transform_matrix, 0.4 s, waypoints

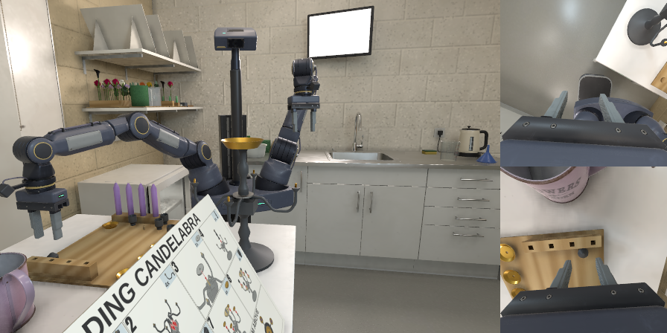R 522 -611 1007, 0 0 -100, -38 -93 0, 46. L 304 196 1244, 12 0 -99, 0 -100 0, 60. Base. Camera 1343 -249 1330, -96 22 -20, 22 97 -1
right matrix: 0.926 -0.377 -0.004 0.522 -0.377 -0.926 0.001 -0.611 -0.004 0.001 -1.000 1.007; gripper: 0.046
left matrix: 0.993 0.002 0.115 0.304 0.002 -1.000 -0.001 0.196 0.115 0.001 -0.993 1.244; gripper: 0.060
base: 0.000 0.000 0.000

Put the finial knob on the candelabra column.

right matrix: 0.923 -0.385 -0.002 0.522 -0.385 -0.923 -0.007 -0.610 0.001 0.007 -1.000 0.940
